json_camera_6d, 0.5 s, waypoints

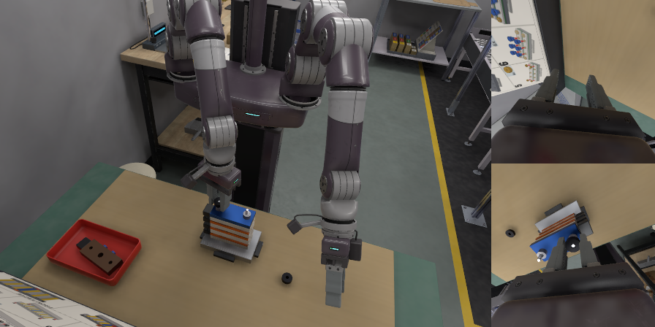R -68 98 812, -6 74 67, -82 -42 39, 27. L 183 263 645, -1 100 9, 39 -8 92, 54. Base. Camera 784, 6 -74 -66
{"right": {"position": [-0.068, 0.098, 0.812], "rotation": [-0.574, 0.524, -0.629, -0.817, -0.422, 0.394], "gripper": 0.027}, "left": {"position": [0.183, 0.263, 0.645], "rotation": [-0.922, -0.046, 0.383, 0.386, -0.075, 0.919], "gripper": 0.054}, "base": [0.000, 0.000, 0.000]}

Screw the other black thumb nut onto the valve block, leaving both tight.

{"right": {"position": [-0.067, 0.099, 0.812], "rotation": [-0.909, 0.237, -0.343, -0.412, -0.631, 0.657], "gripper": 0.000}, "left": {"position": [0.168, 0.245, 0.672], "rotation": [-0.999, -0.046, 0.022, 0.033, -0.256, 0.966], "gripper": 0.051}, "base": [0.000, 0.000, 0.000]}
